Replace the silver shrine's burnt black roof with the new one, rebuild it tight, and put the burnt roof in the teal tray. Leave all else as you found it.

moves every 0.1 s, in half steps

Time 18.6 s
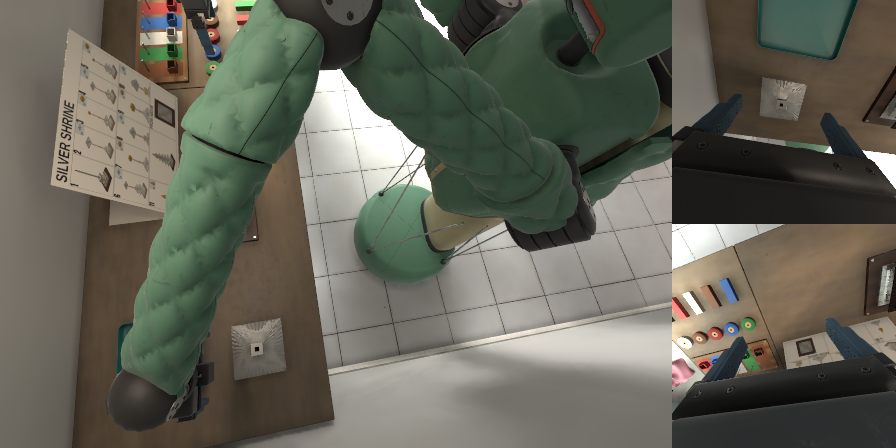C572 R432650421500600500511500401110e507613521 L447671231500600500489500599110e503552325

R503496498 L503498498
R500492496500510500500 L513494499
R495484489500528500495 L530488503e505490497
R491472482500550500500 L553478505e524464492
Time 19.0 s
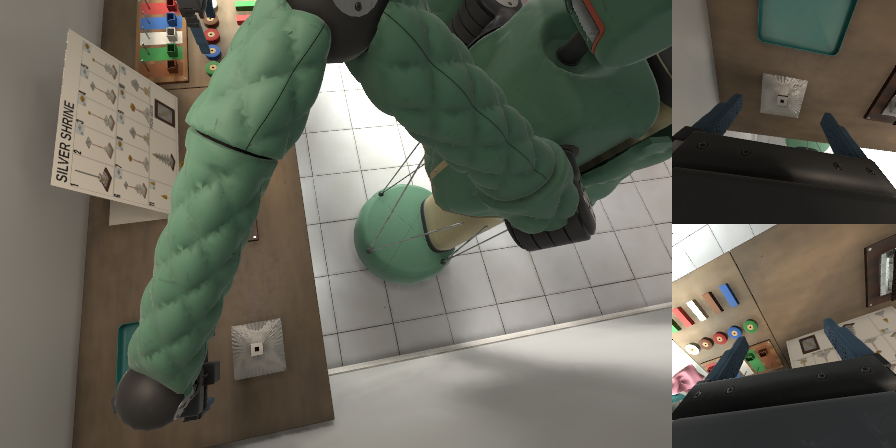C572 R431649420501600500497500400105e506613520 L451670231500600500489500599110e504550325

R487462475500572500496 L576468504e541444486
R481456469500588500500 L592464508e556430479
R480456468501592502496 L595462509e562428478
R478454469501594502500 L598460510e564432481
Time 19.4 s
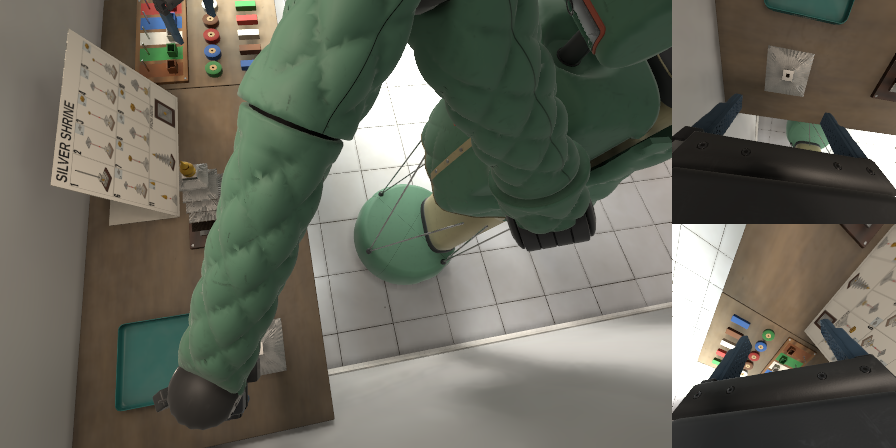C572 R427640414500600500438500422097e502607515 L470662233500600500489500599110e518533322

R478456469500592500496 L598462510e565436483
R478456469500594500500 L598462510e561448495
R478456469500594500496 L598462510e563452498
R478454469500596500500 L599460511e560458505
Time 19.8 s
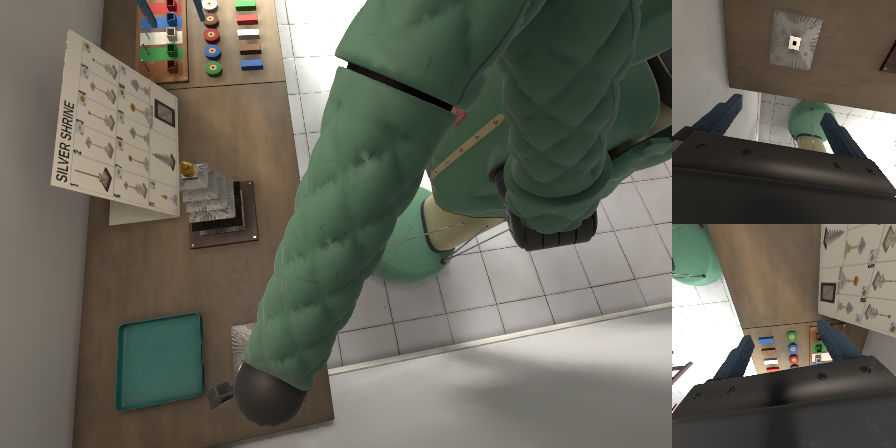C572 R422631408501600500402501480089e497601507 L490655236500600500489500599110e535519320

R481454469501594502497 L598460510e553466514
R480456468501594502500 L600462508e549474521
R478456469499592503496 L597462508e558470513
R478454469498594501500 L597462508e562470513
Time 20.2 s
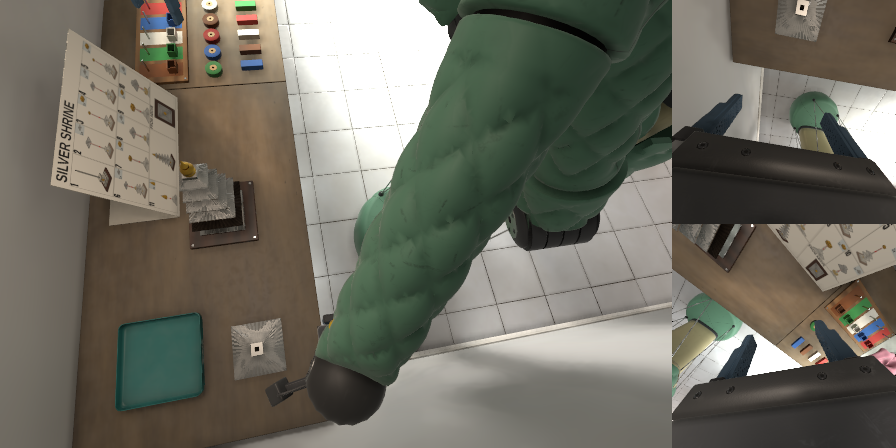C572 R417622401500600500412500548082e493594500 L511647238500600500489500599110e551509323

R480454468500594500496 L594464507e555476520
R480456468500594500500 L580470507e547482515
R480456468501592502496 L557478504e536486506
R479458471501592502500 L534486502e515494502
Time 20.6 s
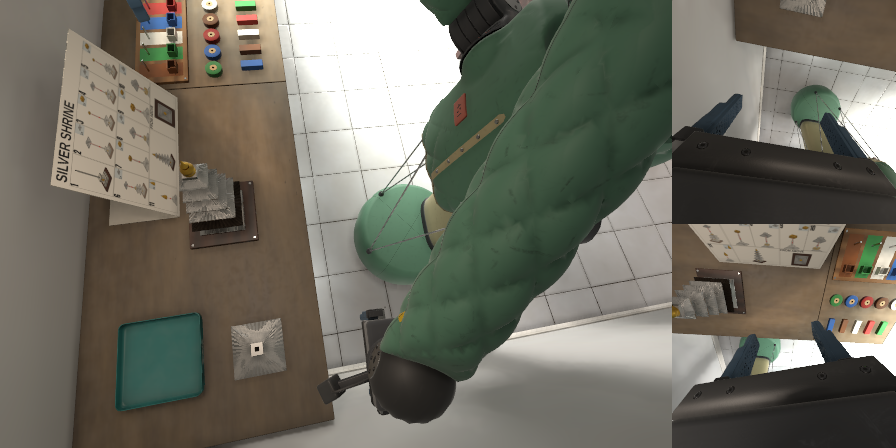C572 R412613395500600500463500593074e490586492 L526641240500600500489500599110e566503325

R478454469500594500497 Le495502503
R477454467500596500500
R478454469500594500496
R480454468501594502500e489462445
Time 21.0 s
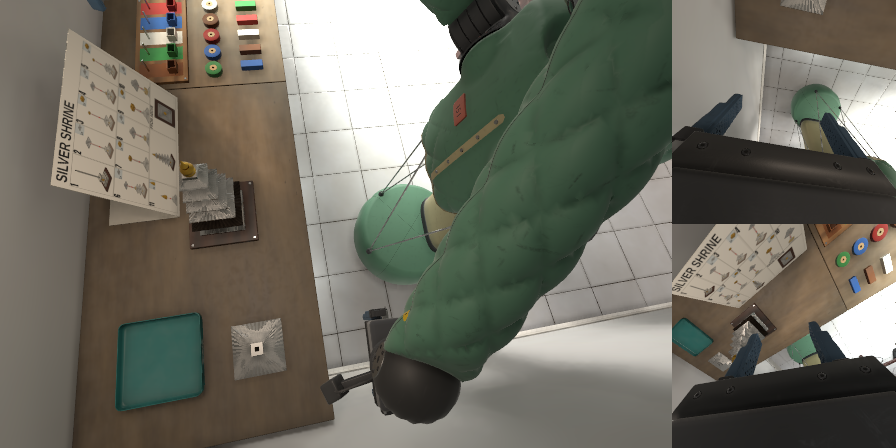C572 R406604389501600500532500595067e488578482 L526641240500600500489500599110e567503326

R483454468501594502496e492462446
R483452468501594502500e490464443
R481454469500592500496e490470443
R481456469500594500500e491470440
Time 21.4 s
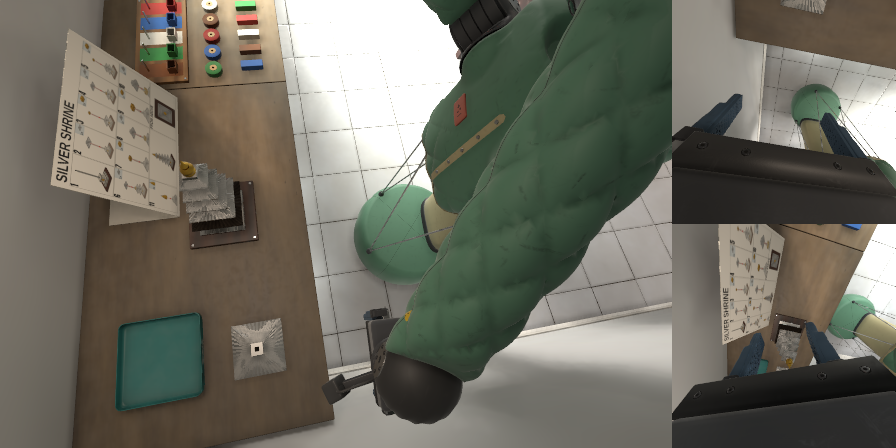C572 R402595382500600500585500552059e488569472 L527641240500600500489500599110e567503326

R479456471500594500497
R480456468501592502500
R480456468501592502500
R486462474500576500500
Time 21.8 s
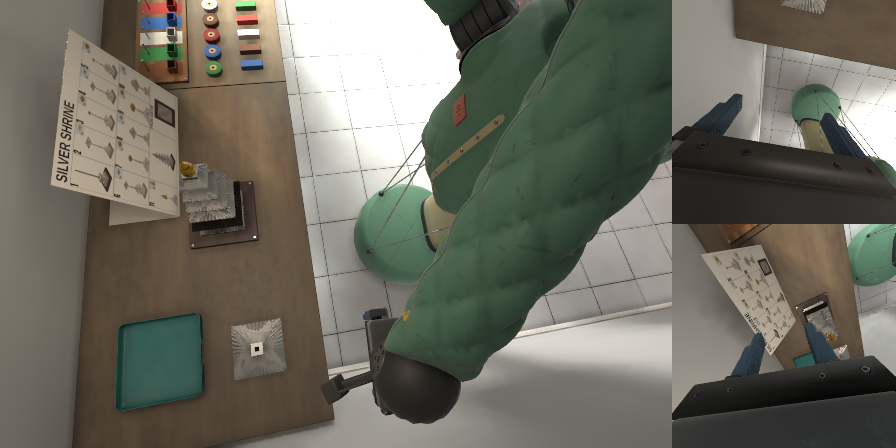C572 R397586376500600500599500488056e488561461 L526641240500600500489500599110e567503326

R491470482498558501500
R495480489499536503500
R500490496501516502497
R502498499500502500497
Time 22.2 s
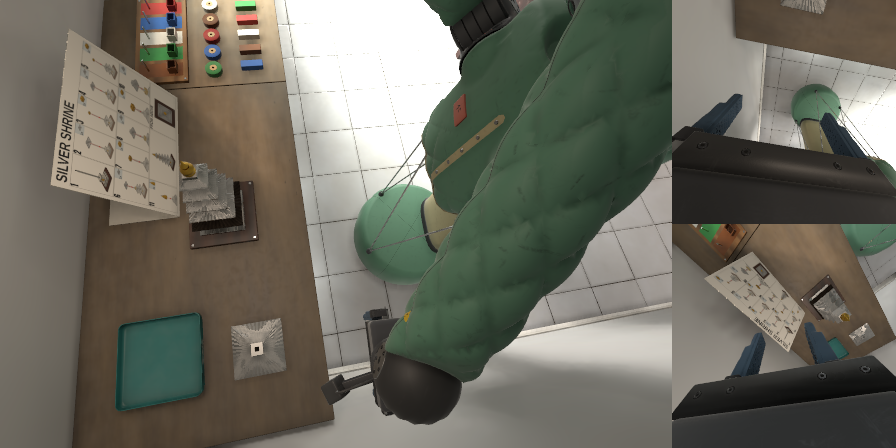C572 R396583374500600500594500466056e488559456 L527641240500600500489500599110e567503326

R503498501500498500497
hold
hold
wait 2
R505496497 L505498497
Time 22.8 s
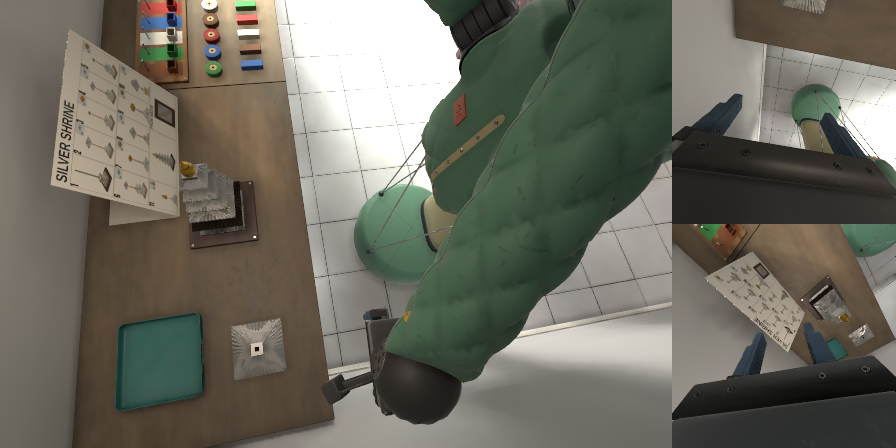C572 R396583374500600500594500467053e488559456 L527641240500600500489500599110e567503326

R505494497 L505496497
hold
hold
R504498500
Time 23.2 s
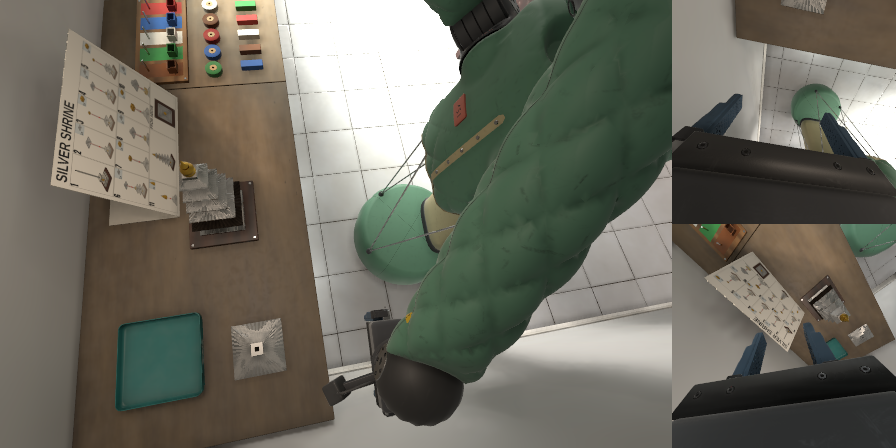C572 R396583374500600500594500467053e488558456 L527641239500600500489500599110e567503326

hold
Le488502489
R503496498 Le506492472
Le519486460
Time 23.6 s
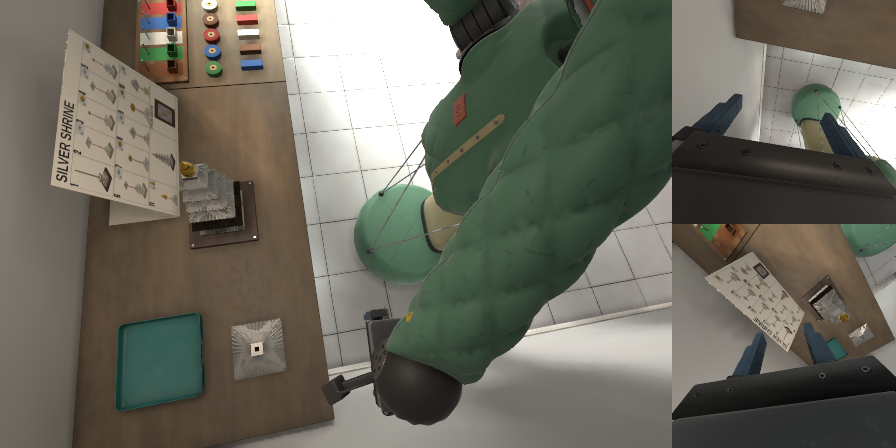C572 R396583374500600500594500467053e488558456 L527641240500600500489500599110e569501324

L505498497e518488461
Le503496475
hold
hold
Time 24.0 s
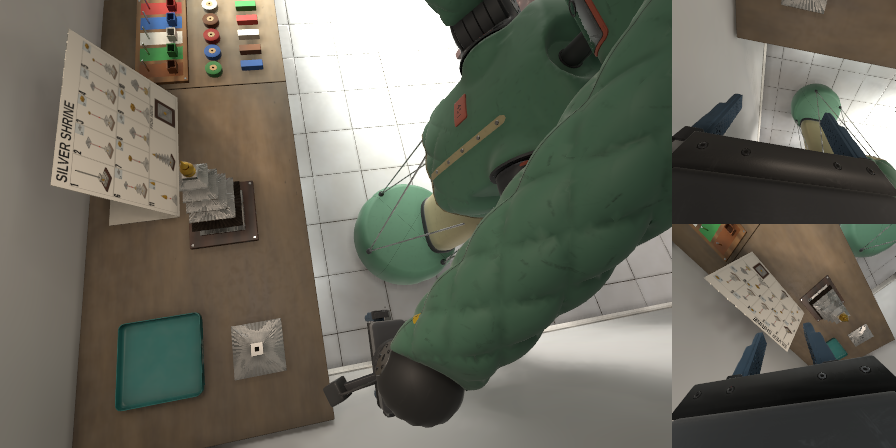C572 R396583374500600500594500467053e488558456 L527641239500600500489500599110e574499319

hold
hold
hold
B495499506
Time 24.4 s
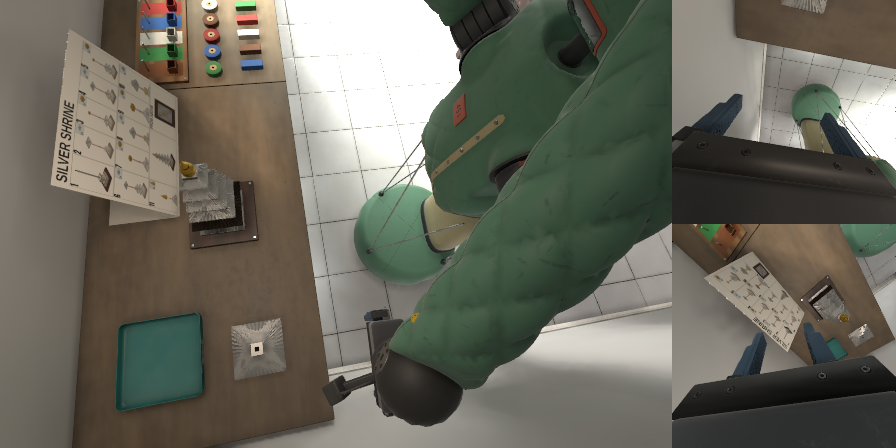C572 R396583374500600500594500467053e488558456 L527641239500600500489500599110e574499319

B483496521
B468491538
B457487552
B450485562
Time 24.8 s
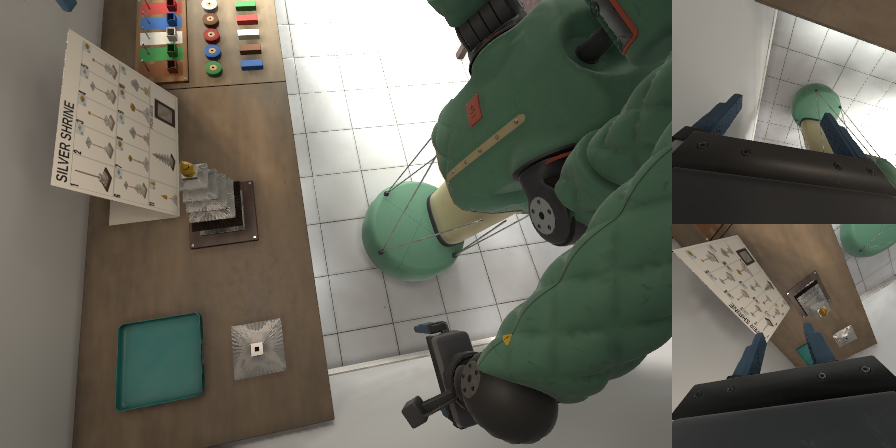C572 R411583352500600500598500479053e491558448 L557641234500600500477500597110e592499320

B449485562
B454487555
B463490545
B477494529
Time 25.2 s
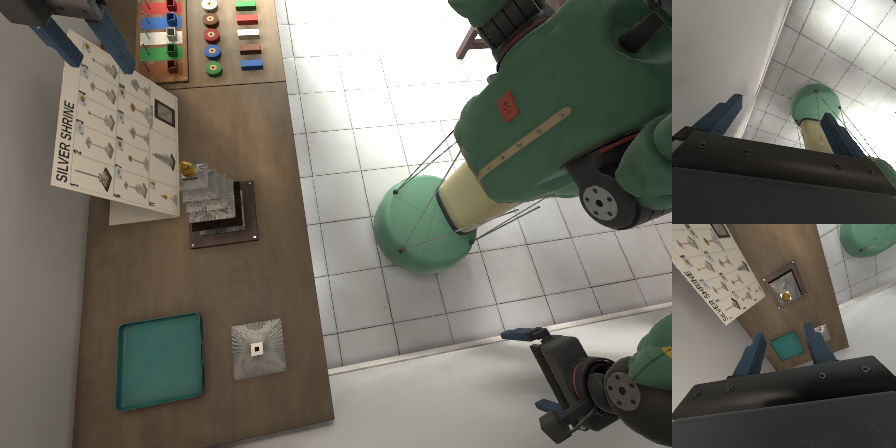C572 R433582327500600500600500494053e497559432 L595641233500600500462500593110e616499322

hold
hold
hold
hold
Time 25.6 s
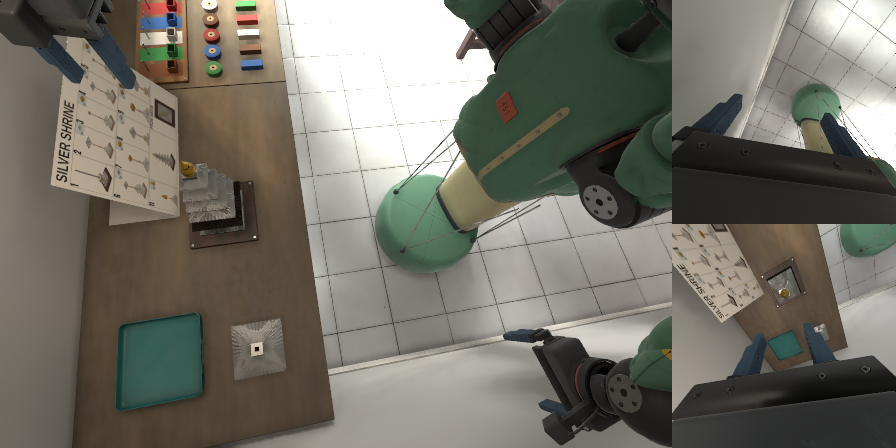C572 R431584325500600500600500495053e498559430 L595641233501600500461500592110e619500323

hold
hold
hold
hold
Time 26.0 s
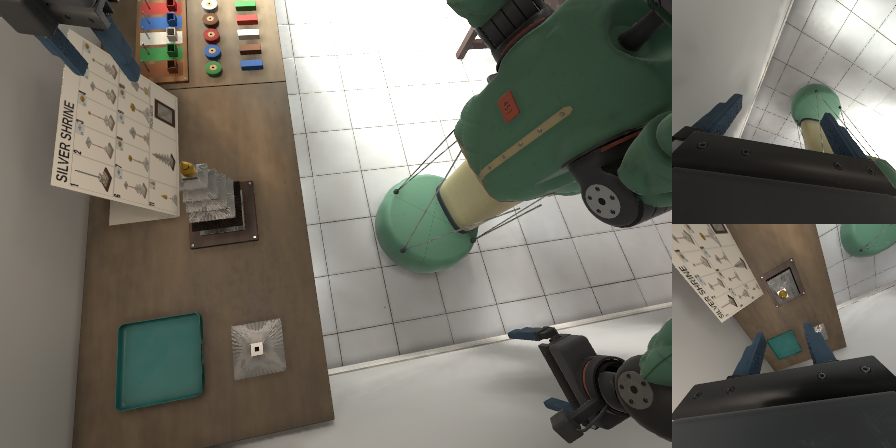C572 R433583326500600500600500495053e498558431 L597641234500600500462500592110e620499324

hold
hold
R506496501
R507498503 L506502501
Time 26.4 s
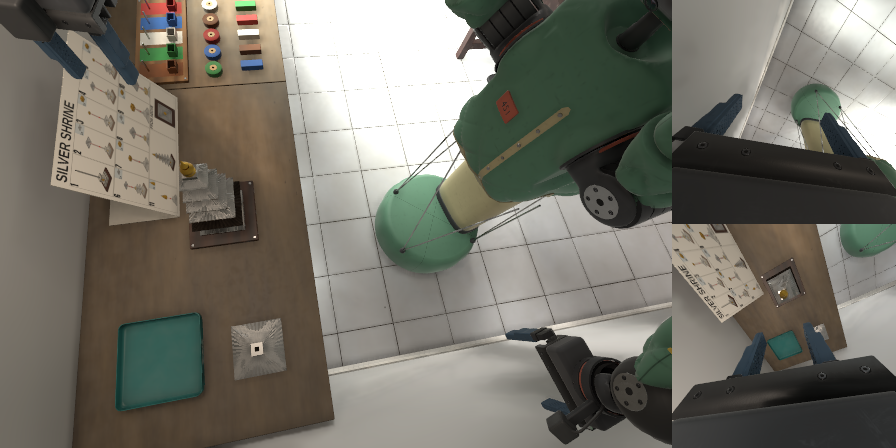C572 R433583326500600500600500494053e498558431 L596641233500600500462500592110e619499323

R506508501e494522483 L503512501e482518490
R502522499e496536482 L502524499e483532492
R501536497e496548482 L502534499e485544495
R502542499e495550484 L502540499e485546491
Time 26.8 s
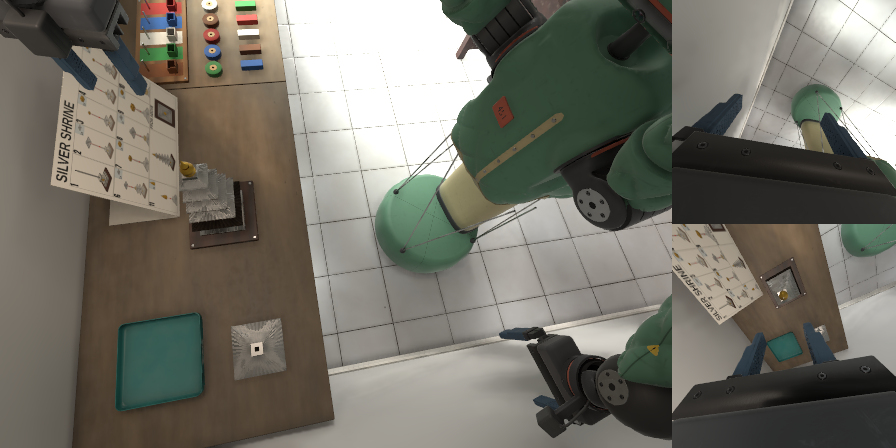C572 R433589326500600500600500494053e498563431 L596647233500600500462500592110e619504323

R503550501e493554488 L503550501e480548484
R504548502e493554488 L503550501e480548484
R506540501e493552485 L503542501e484548489
R504536500e495550484 L503538501e486546492
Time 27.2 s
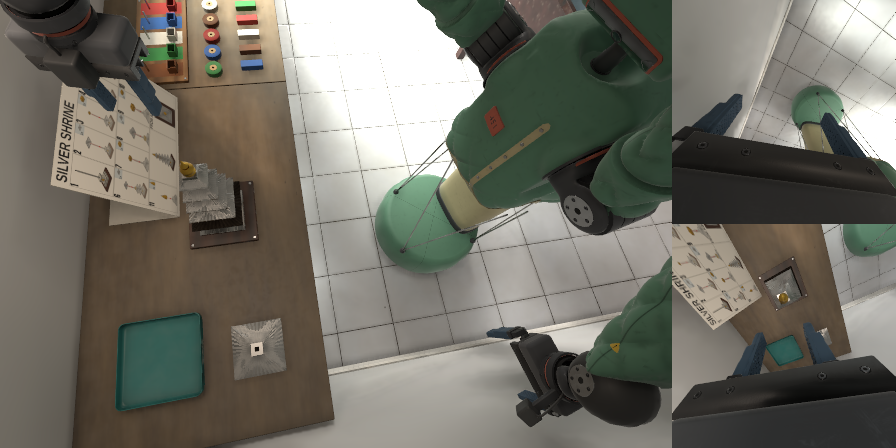C572 R433600326500600500600500494053e498573431 L596657233500600500462500592110e618513322

R504538500e495550484 L503540501e485546491
R503536501e495550484 L503538501e484546493
R503538501e495550484 L502538499e484548493
R503540501e495552484 L502540499e483548492
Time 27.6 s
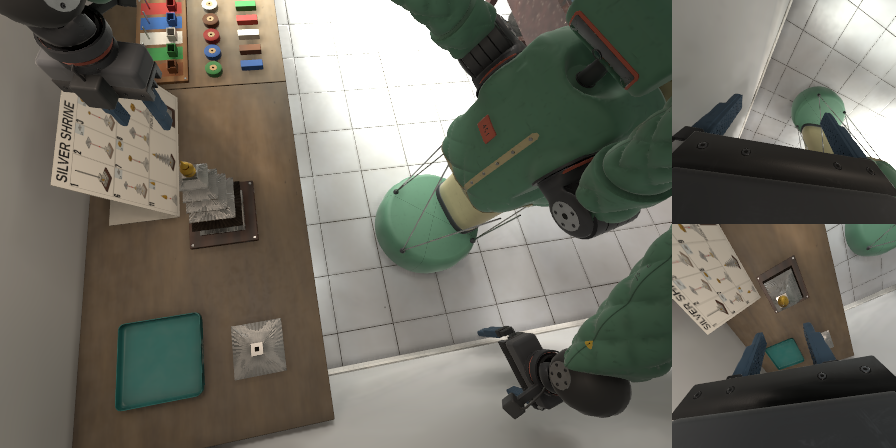C572 R433609326500600500600500494053e498582431 L596666233500600500462500592110e618522322

R503538501e495550484 L503538501e486546492
R503538501e495550484 L503540501e486546492
R504536500e495550484 L503540501e485546491
R504538500e495550484 L503540501e485546491
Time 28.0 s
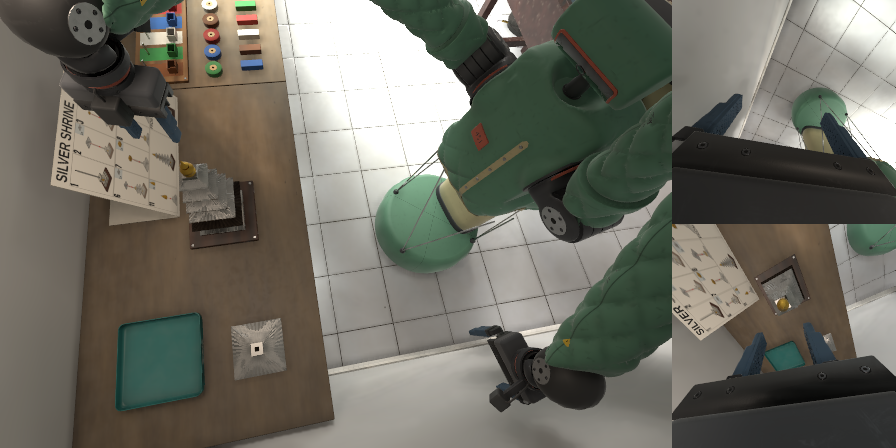C572 R433617326500600500600500494053e498591431 L596675233500600500462500592110e618531322

R503538501e495550484 L502538499e486548492
R502536499e495550484 L502536499e487546494
R503538501e495550484 L503538501e486548492
R503538501e496548486 L503538501e486546492
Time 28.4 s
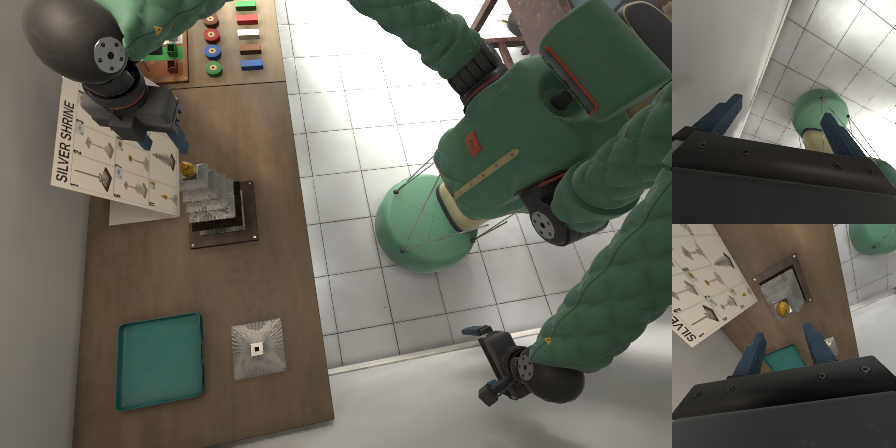C572 R433626326500600500600500494053e498600431 L596684233500600500462500592110e619540322

R503536501e496550486 L502538499e486546492
R503532501e497548483 L502534499e488546496
R503522501e497542480 L503524501e489542502
R504510500e497528483 L503512501e488526500
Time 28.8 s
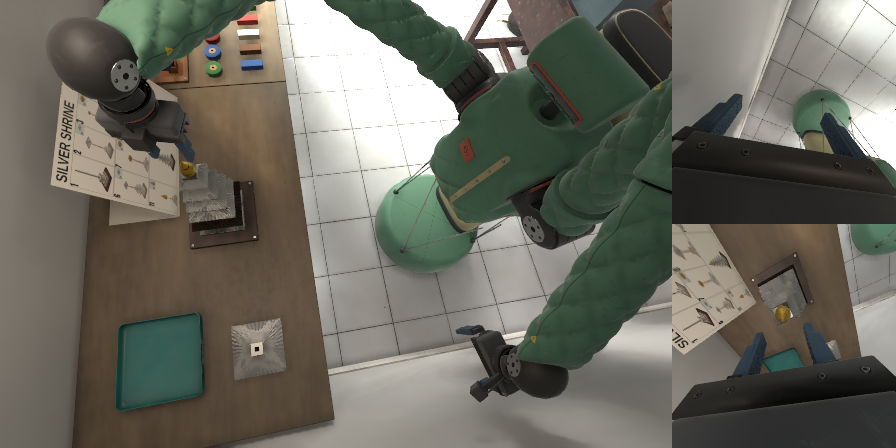C572 R433633326500600500600500494053e498608431 L596691233500600500462500592110e619549323

hold
hold
hold
hold
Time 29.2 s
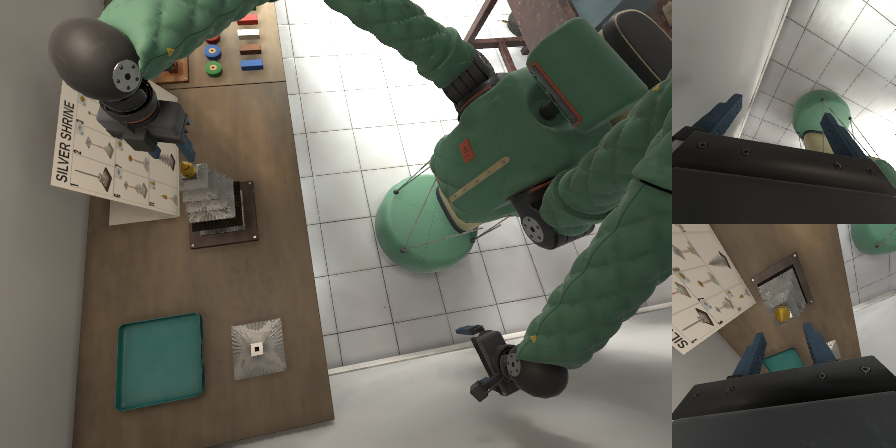C572 R433633326500600500600500494053e498608431 L596691233500600500462500592110e619549323

hold
R502510503500500500495
R501524506500500500489
R500536507
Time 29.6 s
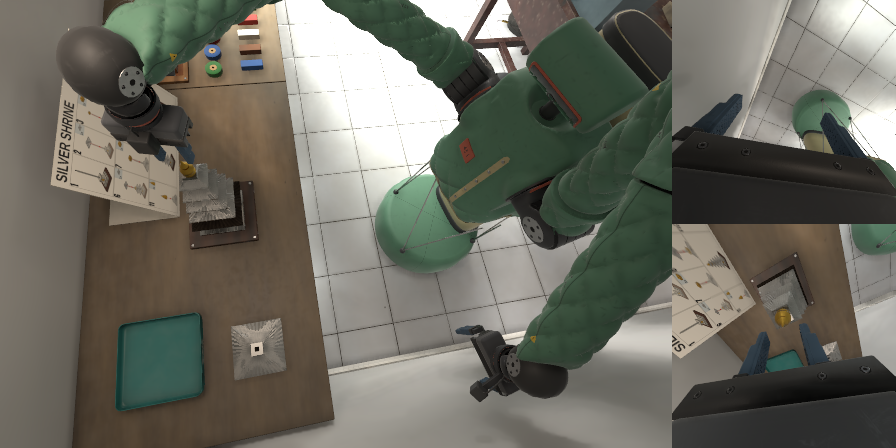C572 R433637327500600500600500494042e497610432 L596691233500600500462500592110e619549323

R500538507
R500542504
R503544501
R504540500
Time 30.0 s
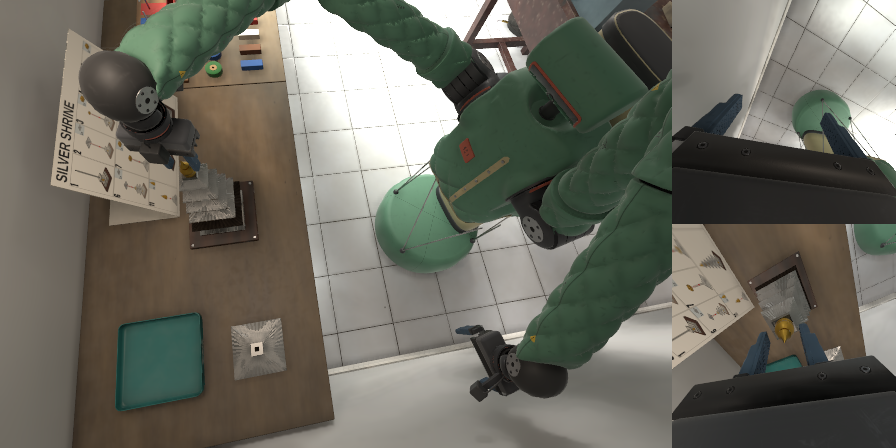C572 R432646328500600500600500494042e495613435 L596691233500600500462500592110e619549323

R504530500
R503514501
hold
hold
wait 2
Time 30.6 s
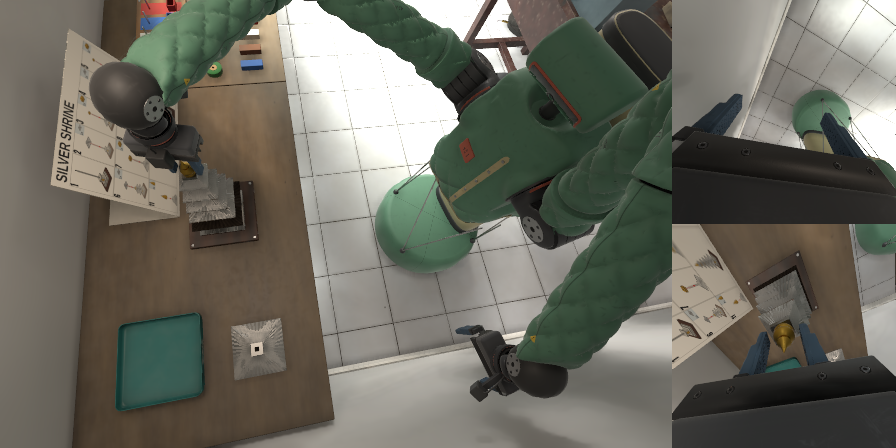C572 R433650328500600500600500494042e494615436 L596691233500600500462500592110e619549323

R502498499500500500460
R502498499500500500460
R503496501500500500464
R503496501
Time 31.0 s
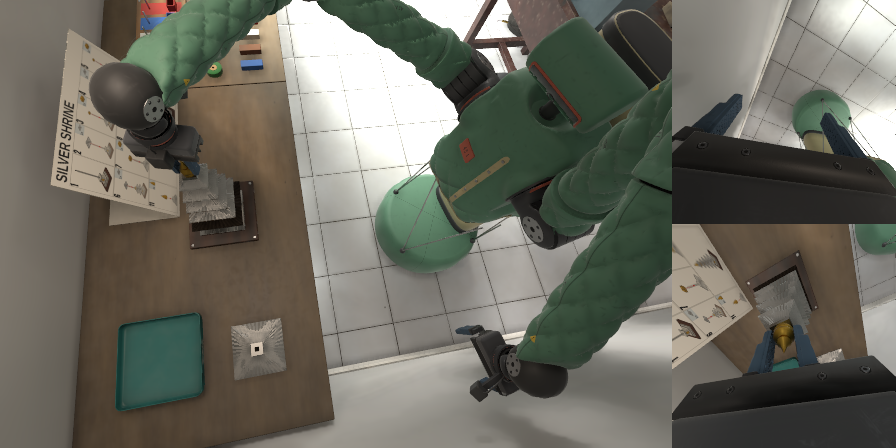C572 R433650328500600500600500494027e494615436 L596691233500600500462500592110e619549323

R503496501500486500500
R502496499500460500500
R502496499500430500500
R502496499500404500500
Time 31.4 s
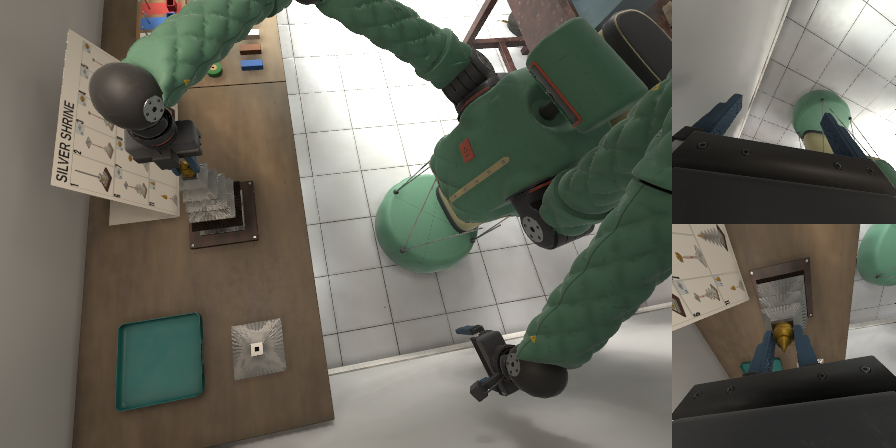C572 R433650328500600500598500521027e493617436 L596691233500600500462500592110e619549323

R503496501500390500500
R503496501500388500500e488524489
R502496499500386500500
R502496499500388500500
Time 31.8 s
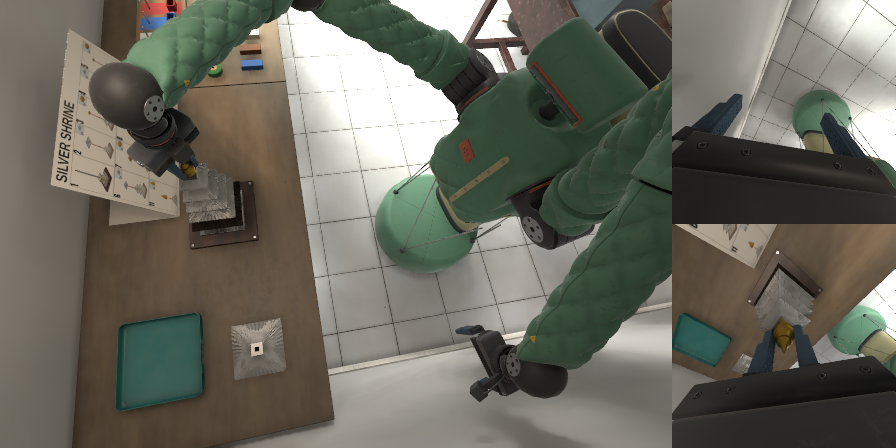C572 R433650328500600500542500591027e491622436 L596691233500600500462500592110e619549323

R502496499500388500500
R502496499500386500500
R502496499498386501500
R502496499498388501500e491520489
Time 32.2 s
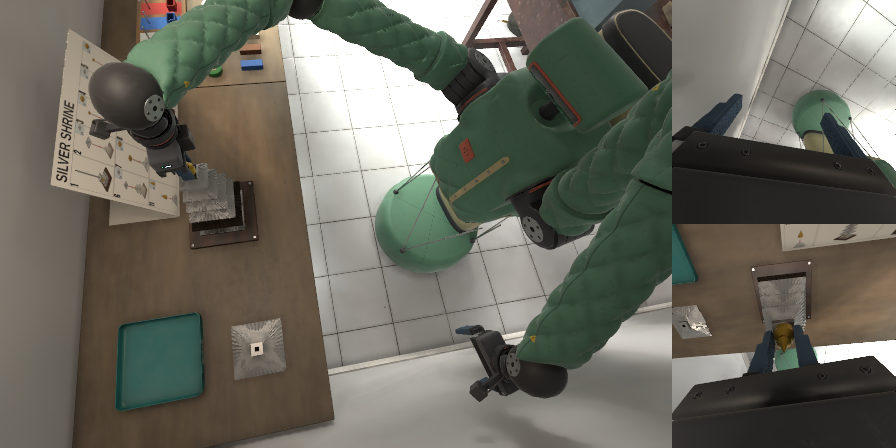C572 R433650328500600500461500592027e489626436 L596691233500600500462500592110e619549323

R502496499500386500500
R502496499500386500500
R502496499500386500500
R502496499498388501500
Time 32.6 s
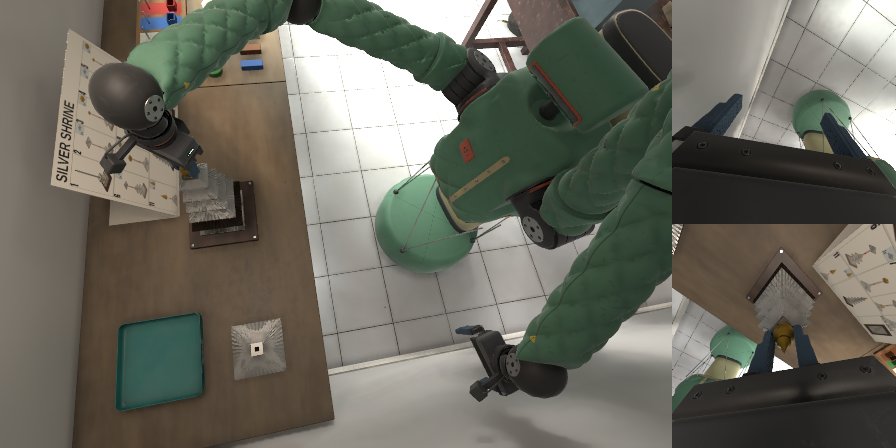C572 R433650328500600501406500533027e488630435 L596691233500600500462500592110e619549323

R502496499498386501500
R502496499500384500500e494518487
R502496499500384500500
R502496499500388500500
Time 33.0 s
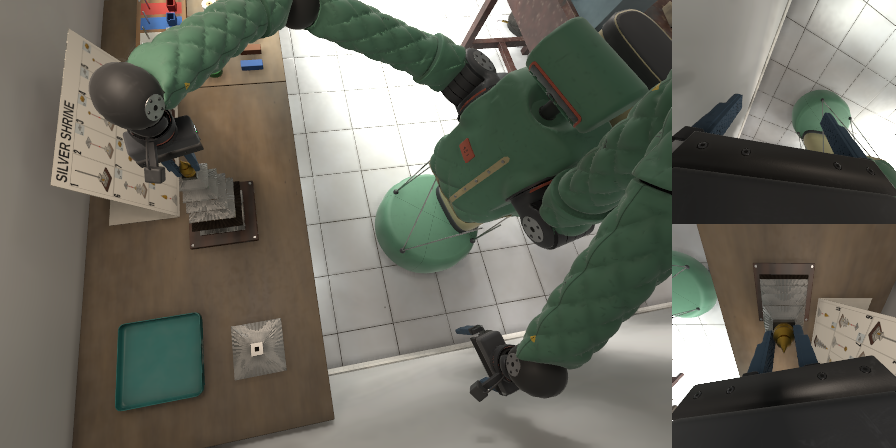C572 R433650328500600500413500451027e487633435 L596691233500600500462500592110e619549323

R502496499500388500500
R502496499500388500500
R502496499500388500500
R502496499500386500500e496512486
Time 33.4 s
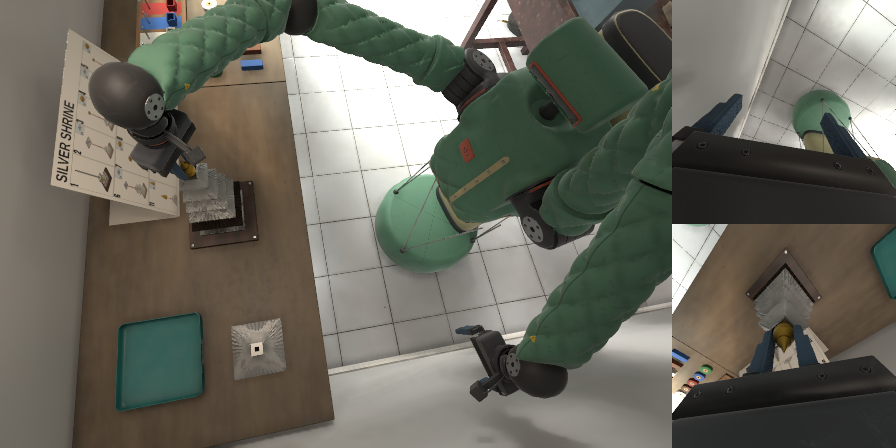C572 R433650328500600500476500403027e486636434 L596691233500600500462500592110e619549323

R503496501500386500500
R503496501500384500500
R502496499500396500500e501500490
R502496499500414500500e511468495
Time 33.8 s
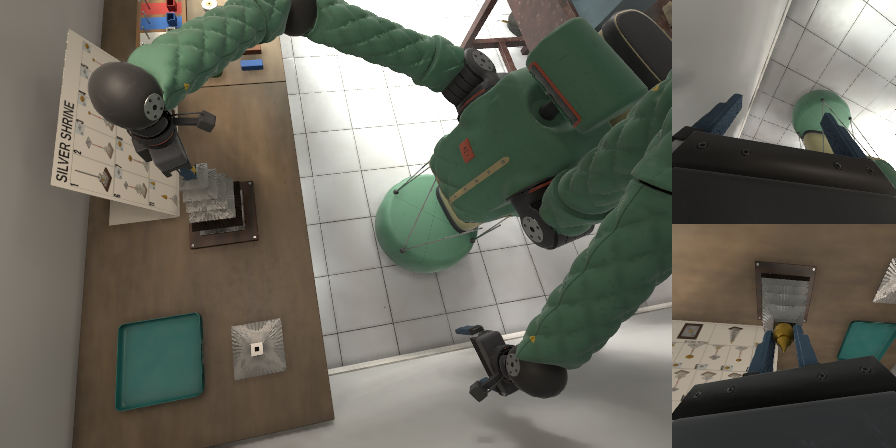C572 R433650328500600500546500411027e485637434 L596691233500600500462500592110e619549323

R503496501501444502510e512462497
R503496501501474502500
R503496501500494500500
hold
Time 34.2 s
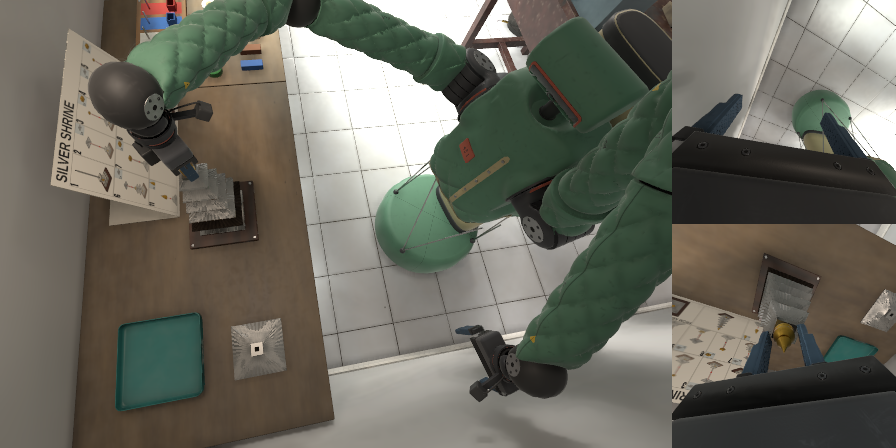C572 R433650328500600500567500426037e487631435 L596691233500600500462500592110e619549323

hold
hold
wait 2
R502498499500528500500
R502498499500558500500e505486490
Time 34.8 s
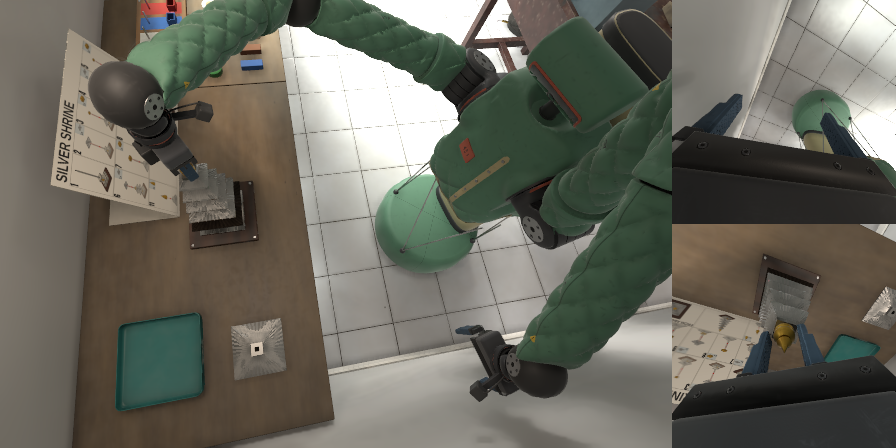C572 R433650328500600500561500421037e487631435 L596691233500600500462500592110e619549323

R503496498500584500500e516464495
R504492500500602500500
R504494500500610500500e511476491
R502498499500612500500
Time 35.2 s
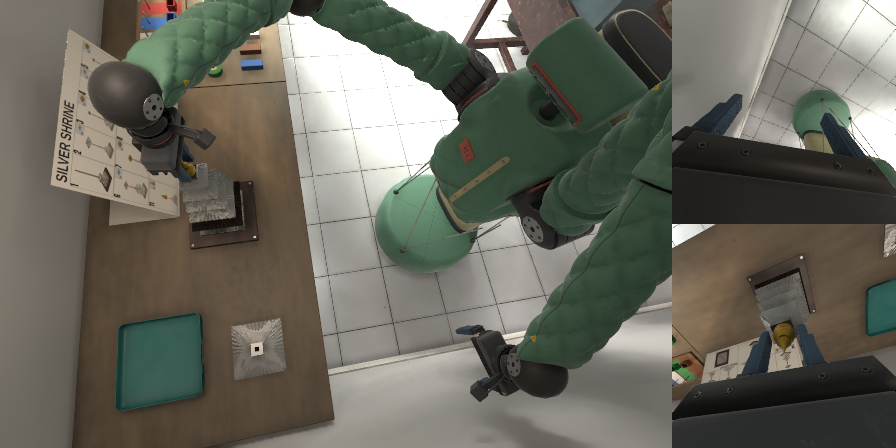C572 R433650328501600500495500400037e490624436 L596691233500600500462500592110e619549323

R502496499500612500500 L502498499
R503498501500612500500
R503496501501614502500e508482490
R503496501501614502500
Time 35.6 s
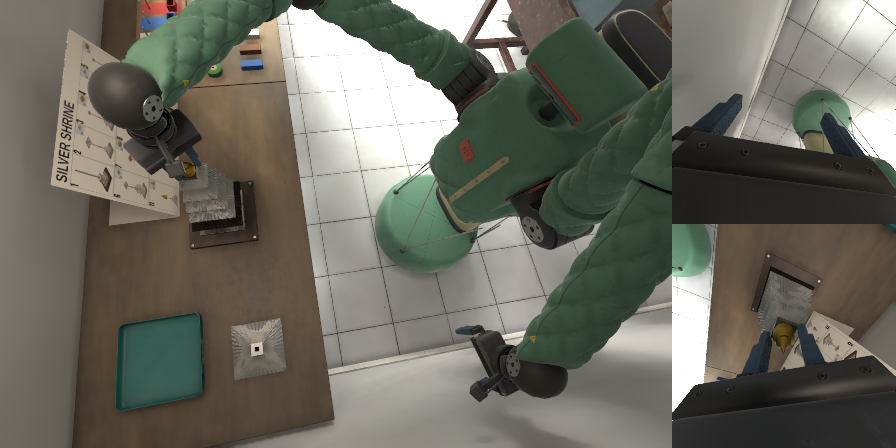C572 R432650328501600500430501428037e492619436 L596691233500600500462500592110e619549323

R504494500498614501500
R502498499498614501500e509484487
R502496499500612500500
R504496500500612500500
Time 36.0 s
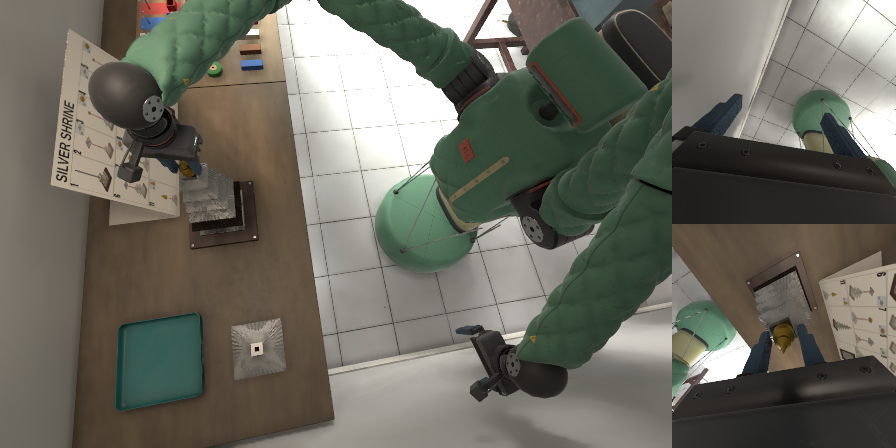C572 R433650327500600500401500514037e495614436 L596691233500600500462500592110e619549323

R503496501500614500500e509480485
R503496501500614500500
R503496501500612500500
R503498501500614500500
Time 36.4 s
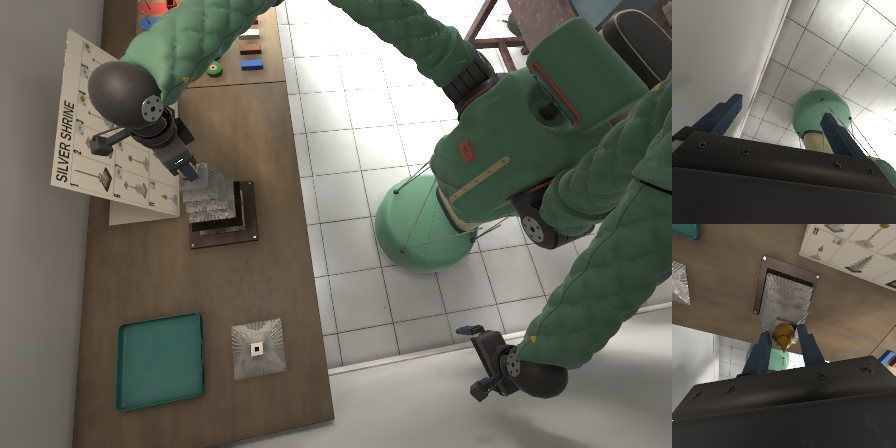C572 R433649328500600500445500583037e498609435 L596691233500600500462500592110e619549323

R502498499500606500500
R503496498501602502500
R504496500501604502500
R503496501500610500500
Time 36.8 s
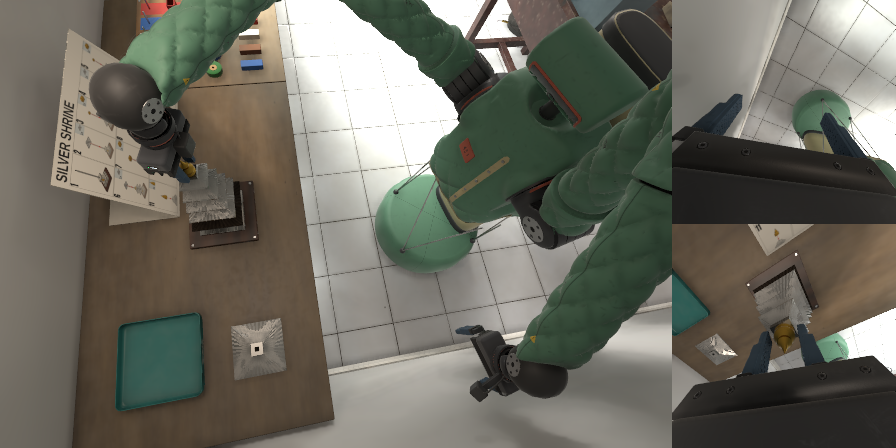C572 R433650327500600500519500598037e501604434 L596691233500600500462500592110e619549323

R503496501500612500500
R503496501500612500500
R502496499500614500500e518476472
R502496499500614500500
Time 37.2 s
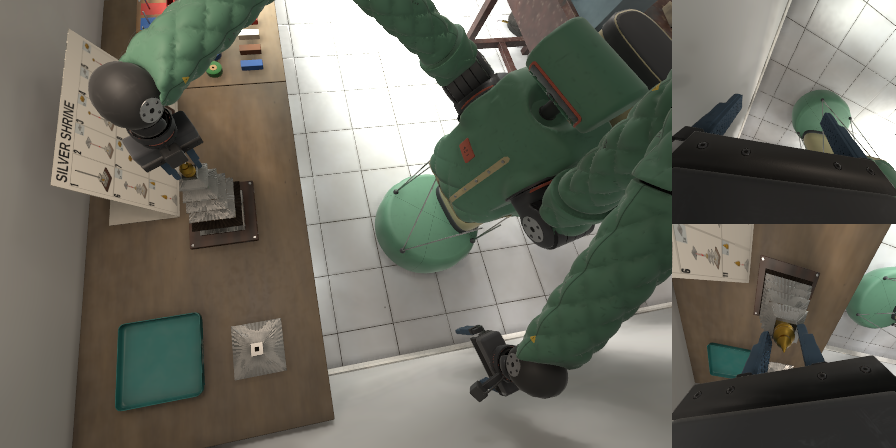C572 R432650328500600500586500552037e505598432 L596691233500600500462500592110e619549323

R503494501501598502500e508490479
R503496501501580502463
R503498501500548500500
hold
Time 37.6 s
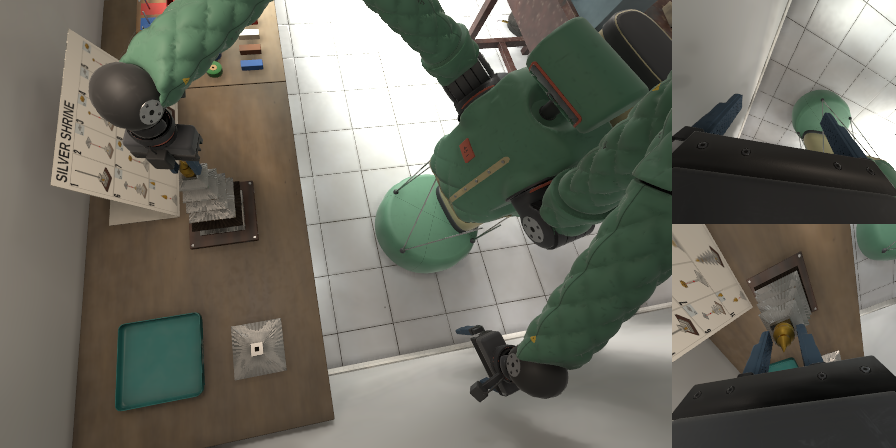C572 R433649327500600500600500496028e508594430 L596691233500600500462500592110e619549323

R503498501500484500500
R503498501500454500500
R503498501500426500500
R503498501500402500500
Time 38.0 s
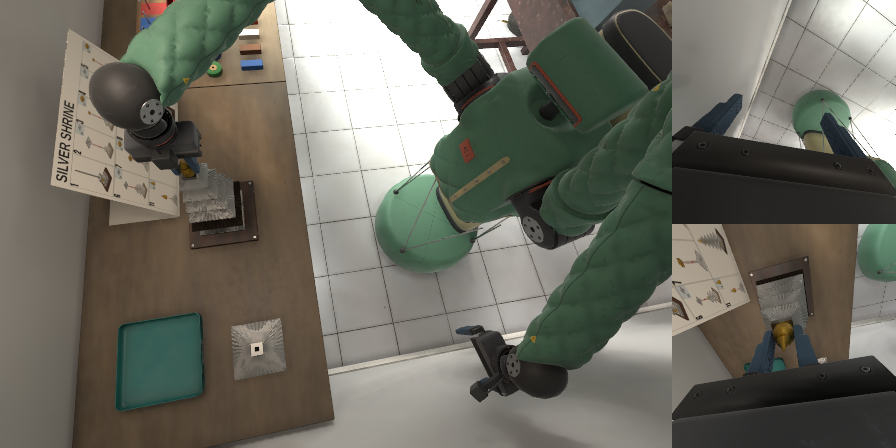C572 R433649327500600500597500525027e506597431 L596691233500600500462500592110e619549323

R503496501500388500500
R503496501500388500500e473540498
R503496501499386498500
R502496499500386500500
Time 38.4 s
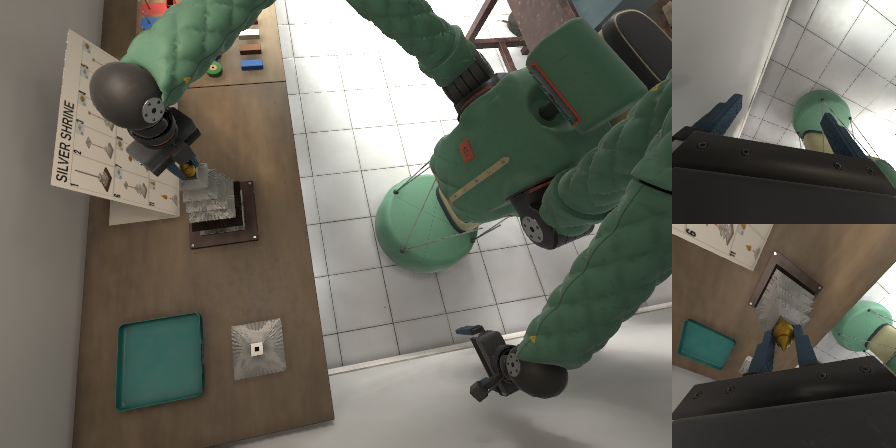C572 R433649328500600500548500588027e501604434 L596691233500600500462500592110e619549323

R500496500500386500500e475538494
R500496500500388500500
R500496500500388500500
R502496499498388501500e481534493
